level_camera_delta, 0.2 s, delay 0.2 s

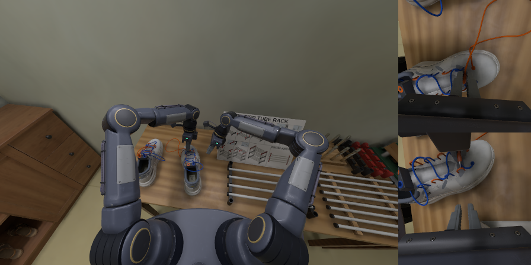R 56 633 417, -39 90 -21, 18 30 94, 13. L -65 637 436, -10 95 -29, 18 30 94, 8. Base. Head 0 49. Camera 1537, 0 75 66, 100 0 0

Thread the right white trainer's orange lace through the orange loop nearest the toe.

R458512503503505516500 L509506497497495484493 B500500500 E500500
